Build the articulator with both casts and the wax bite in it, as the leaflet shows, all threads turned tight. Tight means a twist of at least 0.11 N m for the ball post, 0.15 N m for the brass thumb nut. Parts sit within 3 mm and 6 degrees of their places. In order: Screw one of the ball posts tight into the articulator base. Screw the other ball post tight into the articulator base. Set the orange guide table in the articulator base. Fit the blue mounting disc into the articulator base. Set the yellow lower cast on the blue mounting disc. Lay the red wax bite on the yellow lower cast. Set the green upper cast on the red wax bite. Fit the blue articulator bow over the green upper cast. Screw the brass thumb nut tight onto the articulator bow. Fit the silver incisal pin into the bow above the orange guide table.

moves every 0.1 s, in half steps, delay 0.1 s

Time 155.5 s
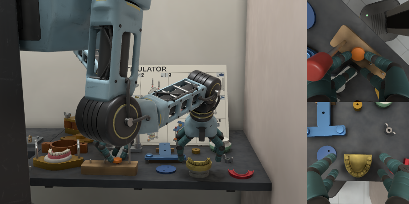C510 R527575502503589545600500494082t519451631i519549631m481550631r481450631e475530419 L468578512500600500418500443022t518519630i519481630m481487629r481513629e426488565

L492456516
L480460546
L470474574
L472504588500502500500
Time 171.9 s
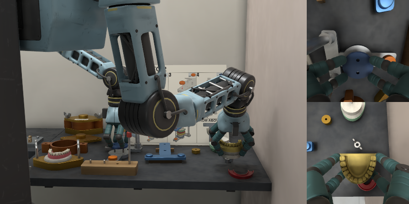C510 R551574510504589545600500491064t519460631i519541631m481529631r481471631e493531432 L469583542499600500481499402036t518526611i519474612m481474612r481526612e407491569

L498506499
L498510499501500498500
L500512497
L500514497
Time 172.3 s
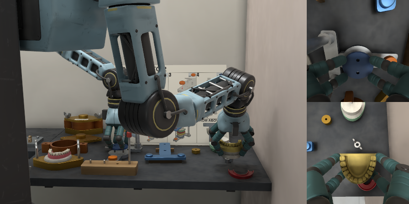C510 R551574510504589545600500491064t519460631i519541631m481529631r481471631e493531432 L469584542500600500481500402036t518526611i519474612m481474612r481526612e407492569

L500514497
L498512499
L498510499
L498510499
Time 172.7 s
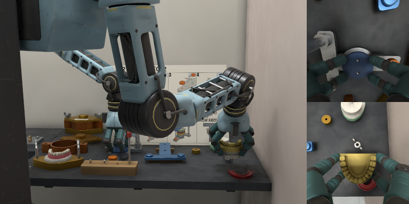C510 R551574510504589545600500491064t519460631i519541631m481529631r481471631e493531432 L469586542500600500481500402036t518526611i519474612m481474612r481526612e408493568

L498508499
hold
L498502499
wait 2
Lt500498499i500504499m500503499r500497499
